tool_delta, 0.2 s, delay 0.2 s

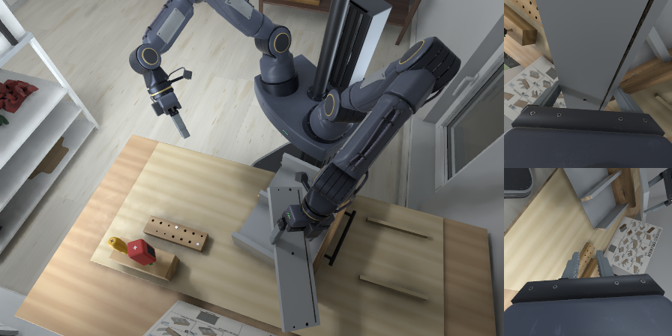R -213 699 535, 38 75 -54, 36 -66 -66, 32. L 94 753 232, -31 93 -22, 92 35 17, 100. Base. Camera 988, -1 86 51, 100 2 0

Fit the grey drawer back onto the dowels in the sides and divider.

R495511520503499493500 L588448504521513526490 B500500500
